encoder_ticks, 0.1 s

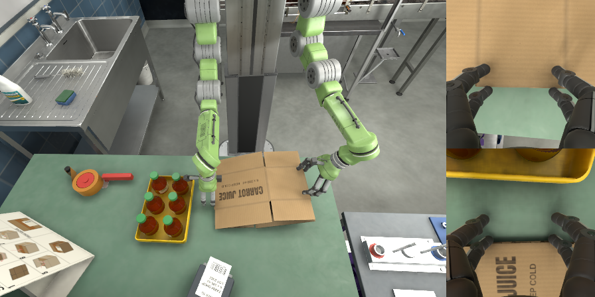R joints 1 2 43 48 33 -113 -144, 537 -222 16, 0 -7 -100, -100 -1 0, 88, tips 18 -52 147, 18 52 147, -18 52 147, -18 -52 146. L joints 11 -5 73 19 66 -114 27, 534 167 86, 1 -48 -88, -100 -1 0, 87, tips 18 52 147, 18 -52 147, -18 -52 146, -18 54 146. Torso joints 825. Base. Camera 939 -124 897, -58 -3 -82, 1 100 -5
2059,2068,2537,2594,2428,757,405,88,18,-52,147,18,52,147,-18,52,147,-18,-52,146,2176,1991,2884,2268,2796,753,2355,87,18,52,147,18,-52,147,-18,-52,146,-18,54,146,825,0,0,2048

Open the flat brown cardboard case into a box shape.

2052,2068,2539,2593,2437,757,408,88,18,-53,147,18,52,147,-18,52,146,-18,-52,146,2153,1970,2951,2258,2832,719,2410,87,18,52,147,18,-52,147,-18,-50,147,-18,49,147,825,0,0,2048
